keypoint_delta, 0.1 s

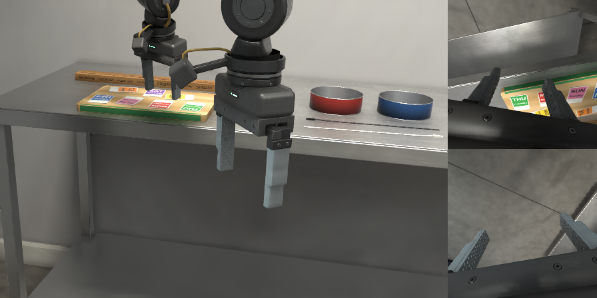R 40 267 635, 0 100 0, -45 0 89, 110. L -122 300 1198, 3 98 22, -82 -10 56, 66. Base. Camera 400, 1 34 94, 100 -4 0

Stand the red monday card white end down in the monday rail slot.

R500500500 L490511548499496507506494538 B500500500
